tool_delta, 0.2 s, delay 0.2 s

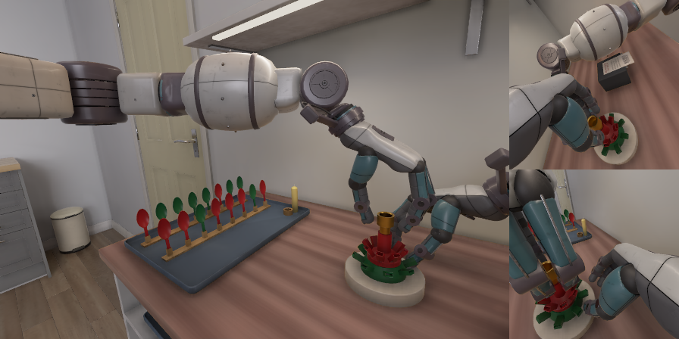R 276 280 439, -57 82 -6, -9 1 100, 40, tips 22 28 154, 34 88 154, 9 89 154. L 218 193 403, 0 100 0, -90 -1 44, 36, tips 21 -29 153, 34 -85 154, 8 -85 154. Base. Camera 323, -2 23 97, 100 7 0

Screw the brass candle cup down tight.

R495501510499500499501t492500500i500500500m500500500 L498499501501500441499t500499500i500500500m501499500
